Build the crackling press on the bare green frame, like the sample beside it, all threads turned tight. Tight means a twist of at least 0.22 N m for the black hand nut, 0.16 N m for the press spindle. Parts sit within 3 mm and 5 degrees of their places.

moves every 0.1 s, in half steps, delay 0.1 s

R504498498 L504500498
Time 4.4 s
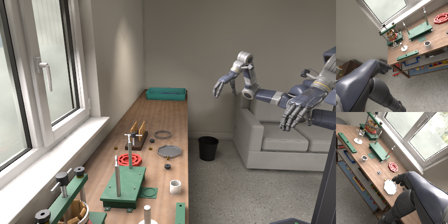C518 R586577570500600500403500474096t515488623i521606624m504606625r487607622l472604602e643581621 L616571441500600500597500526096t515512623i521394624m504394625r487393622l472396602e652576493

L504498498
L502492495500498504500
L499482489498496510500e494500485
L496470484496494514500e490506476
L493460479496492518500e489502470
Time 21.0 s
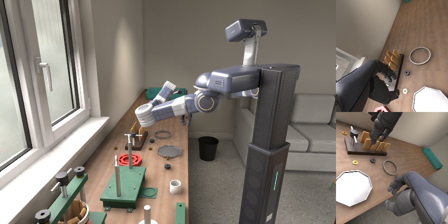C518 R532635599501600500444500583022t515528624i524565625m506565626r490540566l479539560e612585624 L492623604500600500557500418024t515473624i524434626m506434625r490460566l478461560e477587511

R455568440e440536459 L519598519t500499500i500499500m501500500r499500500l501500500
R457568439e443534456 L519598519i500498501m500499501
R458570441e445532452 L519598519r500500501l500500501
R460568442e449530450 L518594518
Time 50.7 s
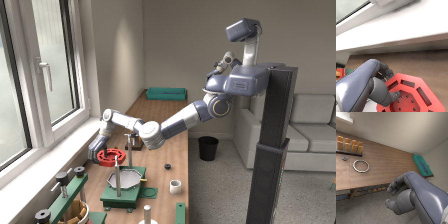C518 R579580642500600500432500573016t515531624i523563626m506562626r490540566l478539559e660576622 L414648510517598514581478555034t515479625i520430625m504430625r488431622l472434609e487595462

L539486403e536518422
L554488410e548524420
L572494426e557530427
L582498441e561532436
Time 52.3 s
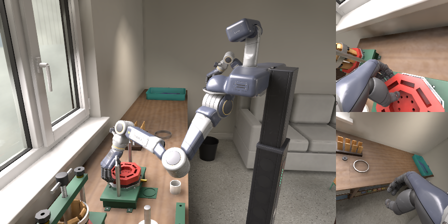C518 R579580642500600500432500573016t515531624i523563626m506562626r490540566l478539559e659576622 L439651481519597516578475557034t514479624i520430625m504430625r488430622l472434609e509608437

L504506503498490496500t502467488r500504499
L504514503498494496500
L503516501
L502508499
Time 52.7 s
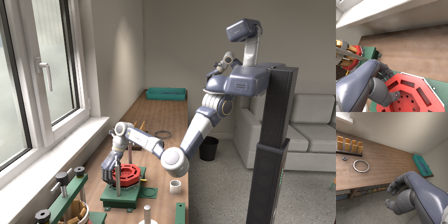C518 R579580642500600500432500573016t515531624i523563626m506562626r490540566l478539559e659576622 L439655482519597515575476561034t515479624i520430625m504430625r487430622l472434609e509610439

hold
hold
hold
L504498498499502498500
L503504496495504503500t501475493i500514497m500507498r500503499
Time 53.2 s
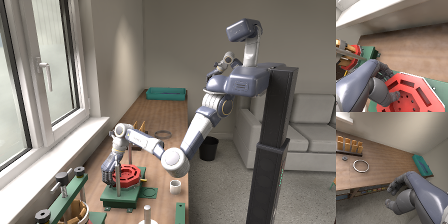C518 R579580642500600500432500573016t515531624i523563626m506562626r490540566l478539559e659576622 L439655482519597515575475561034t515479624i520430625m504429625r487430622l472434609e509610439

Lt500491498i500505499m500503499r500501500
Lt500501500i500499500m500499500r500499500l500499500
L502498499501500497500t500501500i500498500m500498500r500497500l500497500
Lt500502500i500496500m500496500r500496500l500496500
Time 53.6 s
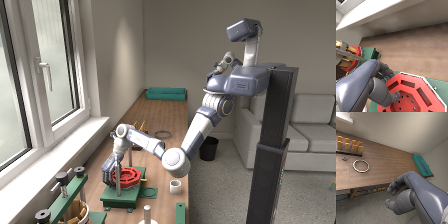C518 R579580642500600500432500573016t515531624i523563626m506562626r490540566l478539559e659576622 L439656481517598512577479560037t515481625i521429625m504429625r487430622l472434609e509610439

Lt500504500i500495500m500495500r500495500l500495500
Lt500508500i500492500m500492500r500491500l500486500
Lt500506500i500494500
Lt500503500m500497500
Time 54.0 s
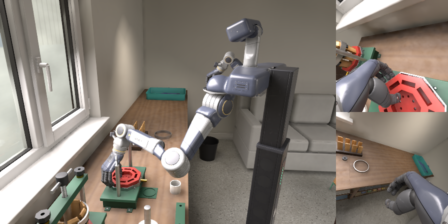C518 R579580642500600500432500573016t515531624i523563626m506562626r490540566l478539559e659576622 L439656481519598512577478560047t515485624i521423625m504423625r487424622l472426609e509610439

hold
L502496499t500499500
L502480499e493488495
L502464499e489482492
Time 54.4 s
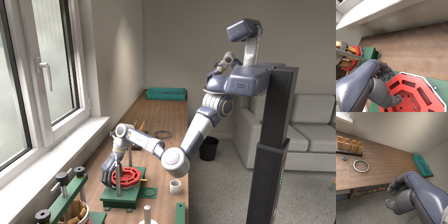C518 R579580642500600500432500573016t515531624i523563626m506562626r490540566l478539559e659576622 L439654482519597512577478560052t515487624i521420625m504420625r487419622l472417609e508609438

L501460497
L502466499
L502480499
hold
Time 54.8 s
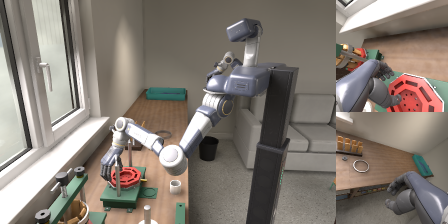C518 R579580642500600500432500573016t515531624i523563626m506562626r490540566l478539559e659576622 L439648481519597512577478560052t515487624i521420625m504420625r487419622l472417609e507606438

hold
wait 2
L502476499
L502450499
L502426499e477466494
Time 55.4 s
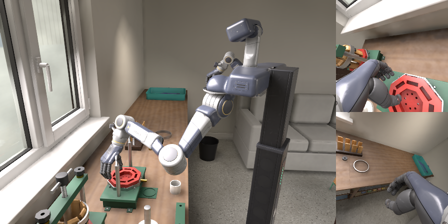C518 R579580642500600500432500573016t515531624i523563626m506562626r490540566l478539559e659576622 L439642481519597512577478560052t515487624i521420625m504420625r487419622l472417609e505605437

L502410499e470456495
L502400499e470452498
L502402499e469450501
L502412499e471438493
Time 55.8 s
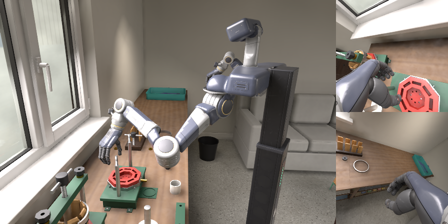C518 R579580642500600500432500573016t515531624i523563626m506562626r490540566l478539559e659576622 L439624481518598512577478560052t515487624i521420625m504420625r487419622l472417609e501597436

L502426499e476428485
L502442499e484432483
L502460499e493448486
L502478499e495472496
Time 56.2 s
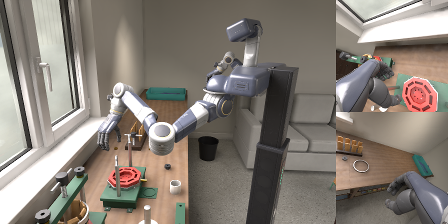C518 R579580642500600500432500573016t515531624i523563626m506562626r490540566l478539559e659576622 L439608482518598512577478560052t515487624i521420625m504420625r487419622l472417609e495580433

hold
hold
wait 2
B500500499
B503496490
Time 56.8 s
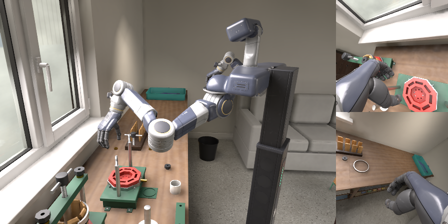C518 R579580642500600500432500573016t515531624i523563626m506562626r490540566l478539559e659576622 L439608482519597512577478560052t515487624i521420625m504420625r487419622l472417609e495579433

B508490474
B513484458
B516480446
B518477439
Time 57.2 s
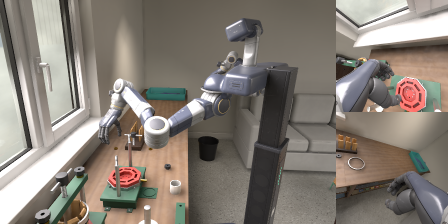C518 R588580647500600501437500578016t515531624i523563626m506562626r490540566l478539559e667576622 L437608497520597512581477554052t515487624i521420625m504420625r487419622l472417609e490579446

B518477438
B516479444
B513484456
B508490471
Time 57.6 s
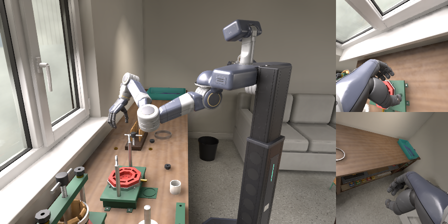C518 R615581662500600500453500588016t515531624i523563626m506562626r490540566l478539559e688576621 L439608542521597507590478538052t515487624i521420625m504420625r487419622l472417609e481579480

B503496488
hold
hold
hold
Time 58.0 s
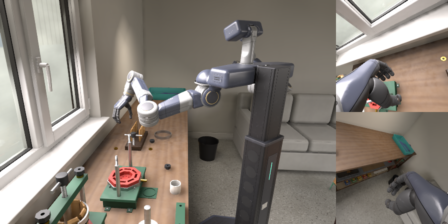C518 R624580664500600500457500590016t515531624i523563626m506562626r490540566l478539559e694576619 L441607554521598506592478534052t515487624i521420625m504420625r487419622l472417609e480579490

hold
hold
hold
hold
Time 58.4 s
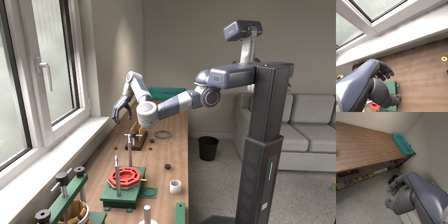C518 R623580664500600500457500590016t515531624i523563626m506562626r490540566l478539559e693576619 L441608553522597506591478534052t515487624i521420625m504420625r487419622l472417609e479579490

hold
hold
Lt500502500i501496501m500498500r500501500
Lt500510501i501490502m501492501r501513496l501506500
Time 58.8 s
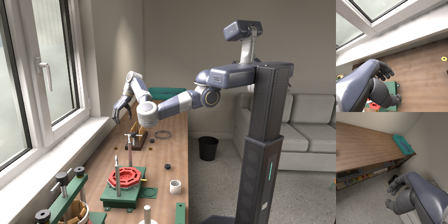C518 R623580663500600500457500590016t515531624i523563626m506562626r490540566l478539559e694576619 L441608553522597506591478534052t515487624i521419625m504420625r487419622l472417609e479579490

Lt500519500i502482500m501483501r501531480l504527493
Lt501521499i502483499m502478500r502538456l507543472
Lt501515498m502482499r502524453l505534455
Lt500507498i501493498r502508468l502514463
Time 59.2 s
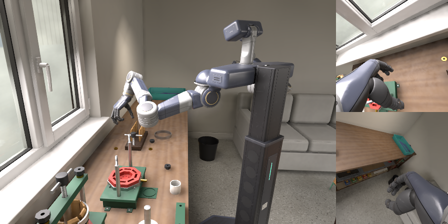C518 R623580664500600500457500590016t515531624i523563626m506562626r490540566l478539559e694576620 L441608553522597506591478534088t515505625i523402626m505403627r489452599l477447600e479579490

Ll500500480
Lr500500496l500499493
hold
hold
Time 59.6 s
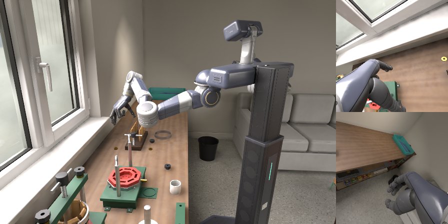C518 R623580664500600500457500590016t515531624i523563626m506562626r490540566l478539559e694576619 L441608553522597506591478534096t515512623i523398626m507393626r490460567l478461562e479579490

Ll500500499
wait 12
L500510518499504503500t500491502i500502500m500504500e494490510
L499520541499508503500t500483502i500510500m500512500e490484519
L499530562500510504500t500484501e487494539
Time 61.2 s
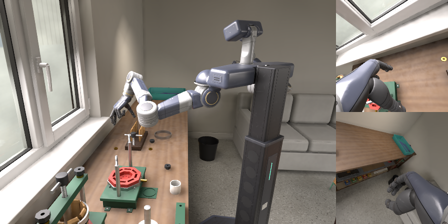C518 R623580663500600500457500590016t515531624i523563626m506562626r490540566l478539559e694576620 L441609555521598505592479533096t515510623i523399626m507394626r490460566l478461560e479578490

L497540576499514507500t500489500m500511500e486502550
L499546584497516508500t500490500i501507499m500511500
L498544587500516509500t500487500i501510500m500512500
L498544587500516509500t500488500i500511500m500512500
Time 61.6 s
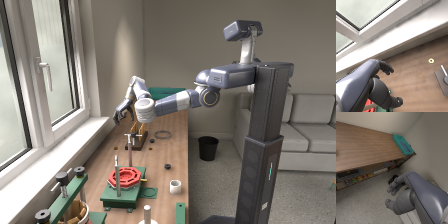C518 R623580664500600500457500590016t515531624i523563626m506562626r490540566l478539559e694576620 L440617571517598502596483523067t515492625i523410626m506409626r490460566l478461560e476578501

L497544585500516509500t500490500i500511500m500512500
L497544585500514509500t500491500i500512500m500513500
L497544585500514509500t500491500i500512500m500513500
L497546585502516508500t500497499i500503499m500503499
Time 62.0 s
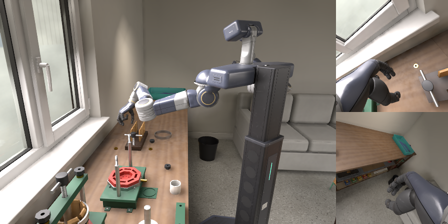C518 R623580664500600500457500590016t515531624i523563626m506562626r490540566l478539559e694576619 L439627591511599500599489512038t515478625i524425626m506425626r490460566l478461560e476582517

L497546585502516508500t501486496i499508498m500507497r500500498l501500498
L496544583502516508500t500498499i500503499m500502499r501500500l501500500
L497542581502516508500t501489497i499508499m500508498r500500498l501500499
L499538571502514508500t502483494i499510498m499510497r500500497l500500497
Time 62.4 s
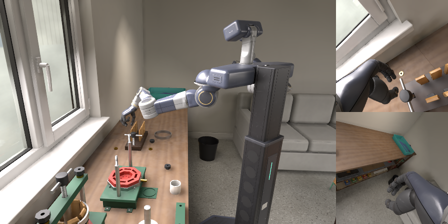C518 R623580664500600500457500590016t515531624i523563626m506562626r490540566l478539559e694576619 L439638610506600499600494499018t515467623i523434624m506434624r490460565l479461559e479585532

L498530560502510508500t500504502i500499501m500499502r500500501l500500501
L496522545503508505500t500503502i500498501m500499502r500500501l500500501
L498516530502506504500t499513504i501494502m500494503r500500502e513496534
L500508513r500500501l500500501
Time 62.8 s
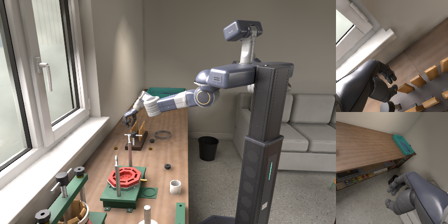C518 R623580664500600500457500590016t515531624i523563626m506562626r490540566l478539559e694576619 L438646625501600500600499490013t516465623i523437625m506437625r490460565l479461559e485586546

hold
hold
hold
hold
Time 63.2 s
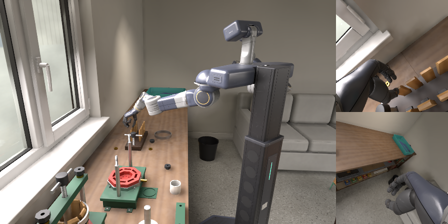C518 R623580664500600500457500590016t515531624i523563626m506562626r490540566l478539559e694576619 L438647627500600500599500489021t515471624i524435625m506435626r490460566l479461560e485586547

hold
L499498498
hold
L499498498
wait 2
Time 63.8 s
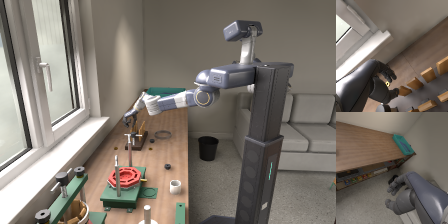C518 R623580664500600500457500590016t515531624i523563626m506562626r490540566l478539559e694576619 L438647627500600500599500490021t515471624i524435625m506435626r490460566l479461560e485586547

L507518492
L513536486
L510542488
L502536495
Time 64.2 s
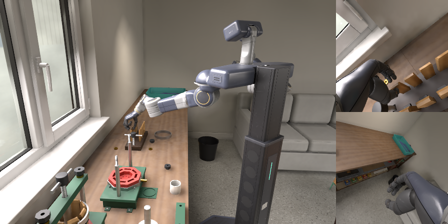C518 R623580664500600500457500590016t515531624i523563626m506562626r490540566l478539559e694576619 L439652625500600500599500490021t515471624i524435626m506435626r490460566l479461560e485588546

L501522497
hold
hold
Lt500496500i500505500m500505500
Lt500495500m500506500
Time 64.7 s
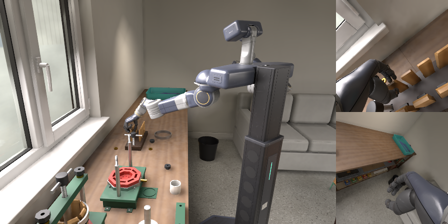C518 R623580664500600500457500590016t515531624i523563626m506562626r490540566l478539559e694576619 L439656625500600500599500489021t515471624i524435626m506435626r490460566l479461560e486591546

Li500506500m500506500
Lt500496500i500506500m500506500
Lt500497501i500506500m500506500
Lt500496500i500506499m500506499
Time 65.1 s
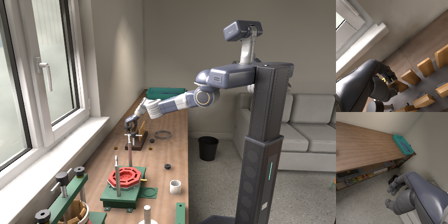C518 R623580664500600500457500590016t515531624i523563626m506562626r490540566l478539559e694576619 L439656625500600500599500490010t515466624i524441626m506442626r490460566l479461560e486591546

Lt500498499i500502499m500502499
L501500497t500491497i499503499m500503498r500500499l500500498
Lt501486495i498505498m500505497r500500497l501500497
Lt501485495i498507498m500506497
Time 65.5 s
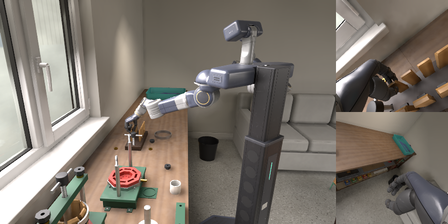C518 R623580664500600500457500590016t515531624i523563626m506562626r490540566l478539559e694576619 L439656625500600500599500489006t515465624i524444626m506444626r490460565l479461559e486591546

L501496497t501485495i499508497m500507497r500500497l501499497
L501484497r500500497
L501468497l500500498
L501460497r500500497l500500498
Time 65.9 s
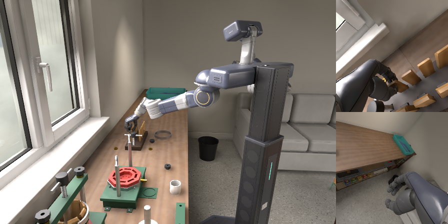C518 R623580664500600500457500590016t515531624i523563626m506562626r490540566l478539559e694576619 L439655625500600500599500489005t515465624i524445625m507444626r490460562l479460556e486590546

L501462497
L501476497t502485495r500500497l500499498
hold
hold
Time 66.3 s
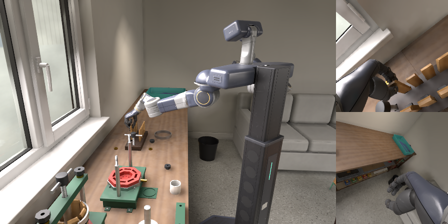C518 R623580664500600500457500590016t515531624i523563626m506562626r490540566l478539559e694576619 L440647625500600500599500490005t515465624i524445625m507444626r491460558l479460553e484588545

Lm499508496r499499499l500499498
L501494497500502500500
L501474497501512502500e489486488
L503452496501522502500r500499499e482478474
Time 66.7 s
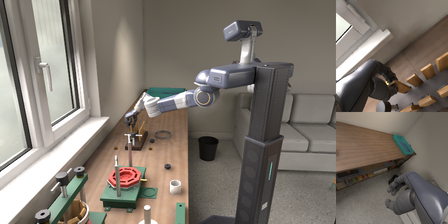C518 R623580664500600500457500590016t515531624i523563626m506562626r490540566l478539559e694576619 L440645625499600500599501486005t515465624i524445625m507444625r490459557l478459551e483586543

L506438495500530500500e481476467
L511432494500536500500e480476463
L520432492500538500500r500498499
L530436489499536498500
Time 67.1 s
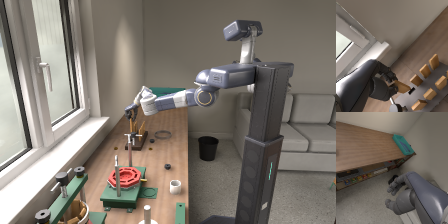C518 R623580664500600500457500590016t515531624i523563626m506562626r490540566l478539559e694576619 L441633625499600500593501464005t515465624i524445625m507445625r490458556l478459551e480582537

L540442481499536498500
L545448474500536500500
L545456465500536500500e490490442
L546462458500536500500e493492443
